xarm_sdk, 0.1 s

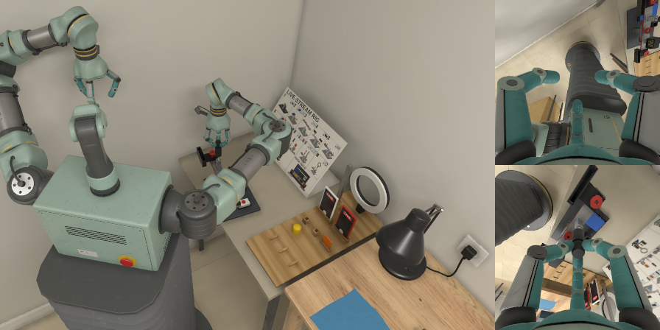R 551 -158 283, 0 0 -100, 64 -77 0, 15, tips 0 -15 146, 14 8 146, -13 8 146. L 364 171 571, -1 0 -100, 69 -72 -1, 59, tips 0 38 139, 32 -19 139, -32 -19 139. Base. Camera -520 -392 1340, 68 7 -73, 17 -98 6
right.set_servo_cartesian([551.0, -158.5, 283.2, -179.8, 0.2, 39.4])
right.set_gripper_position(90)
right.move_thumb(0.0, -14.6, 146.1)
right.move_index(14.5, 8.3, 146.0)
right.move_middle(-13.1, 8.0, 145.7)
left.set_servo_cartesian([363.8, 171.4, 571.0, -179.7, 0.5, 43.7])
left.set_gripper_position(353)
left.move_thumb(0.0, 37.6, 139.4)
left.move_index(32.2, -19.3, 138.6)
left.move_middle(-32.2, -19.0, 139.4)
base.move(0.0, 0.0, 0.0)

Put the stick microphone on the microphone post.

right.set_servo_cartesian([551.1, -159.1, 281.3, -179.9, 0.0, 39.4])
right.set_gripper_position(1)
right.move_thumb(0.0, -0.7, 139.2)
right.move_index(-3.4, -2.6, 135.0)
right.move_middle(3.6, -1.9, 135.9)
left.set_servo_cartesian([363.6, 170.5, 571.2, -179.7, 0.5, 43.7])
left.set_gripper_position(355)
left.move_thumb(0.0, 37.7, 139.6)
left.move_index(32.5, -19.4, 138.7)
left.move_middle(-32.0, -19.2, 139.5)
base.move(0.1, -0.1, 0.0)
